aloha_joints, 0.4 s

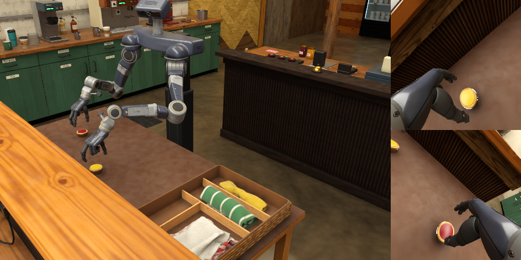R joints 58 31 -74 109 19 -79 21, 489 -180 98, 2 1 -100, 99 10 2, 73, tips 15 7 127, 24 97 127, 6 93 125, -10 40 64, -21 39 58. L joints 43 60 -77 75 42 -58 26, 630 220 96, 2 -1 -100, -100 10 -2, 90, tips 15 6 124, 24 -99 125, 6 -99 125, -10 -40 66, -22 -39 60. Torso joints 645. Base. Camera 1314 1615 964, -63 -64 -44, -72 70 0
[0.754, 1.049, -1.342, 1.316, 0.738, -1.021, 0.455, 0.94, 0.015, 0.006, 0.124, 0.024, -0.099, 0.125, 0.006, -0.099, 0.125, -0.010, -0.040, 0.066, -0.022, -0.039, 0.060, 1.015, 0.535, -1.300, 1.905, 0.326, -1.371, 0.375, 0.76, 0.015, 0.007, 0.127, 0.024, 0.097, 0.127, 0.006, 0.093, 0.125, -0.010, 0.040, 0.064, -0.021, 0.039, 0.058, 0.645, 0.000, 0.000, 0.000]

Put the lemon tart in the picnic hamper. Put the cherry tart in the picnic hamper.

[0.701, 1.021, -1.343, 1.272, 0.639, -1.042, 0.586, 0.93, 0.015, 0.005, 0.124, 0.024, -0.099, 0.125, 0.006, -0.100, 0.125, -0.010, -0.040, 0.067, -0.021, -0.039, 0.060, 1.032, 0.492, -1.309, 1.865, 0.243, -1.359, 0.425, 0.93, 0.015, -0.005, 0.125, 0.024, 0.099, 0.125, 0.006, 0.099, 0.125, -0.010, 0.040, 0.066, -0.022, 0.039, 0.060, 0.645, 0.000, 0.000, 0.000]
